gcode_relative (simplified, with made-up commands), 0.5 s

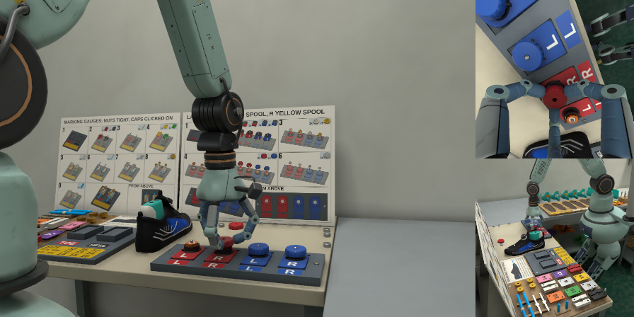R 384 -93 32, 1 0 -100, -51 86 0, 33, tips 0 -24 132, 21 11 132, -22 12 132. Base. Camera -264 -337 265, 95 31 -10, 30 -95 -4

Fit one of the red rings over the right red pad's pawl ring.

G91 G1 X0.0 Y-0.1 Z-8.4 A0.0 B0.0 C0.0 S18.1
